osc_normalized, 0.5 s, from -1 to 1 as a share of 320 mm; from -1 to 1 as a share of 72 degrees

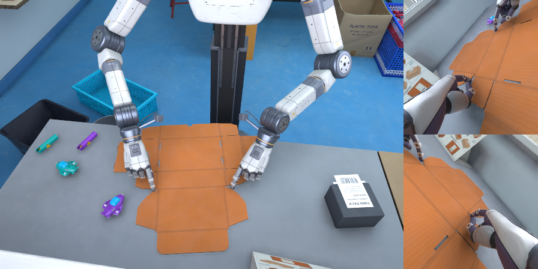R 544 -230 764, 7 3 -100, 90 44 7, 0, tips 32 78 95, 28 110 121, 5 40 64, -10 38 59, -22 38 54. L 501 115 763, 6 -3 -100, -88 47 -6, 0, tips 33 -78 95, 30 -111 121, 5 -40 64, -10 -38 58, -22 -38 54. Base. Camera 1093 57 1608, -67 -11 -74, -14 99 -1

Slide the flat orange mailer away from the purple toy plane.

[-0.187, 0.119, 0.002, -0.001, 0.011, 0.017, 1.00, 0.000, 0.000, 0.000, 0.003, -0.002, 0.003, 0.000, 0.000, 0.000, 0.000, 0.000, 0.000, 0.000, 0.000, 0.000, -0.091, 0.132, -0.001, 0.000, 0.000, 0.000, 1.00, 0.000, 0.000, 0.000, 0.000, 0.008, 0.001, 0.000, 0.000, 0.000, 0.000, 0.000, 0.000, 0.000, 0.000, 0.000, 0.000, 0.000, 0.000]
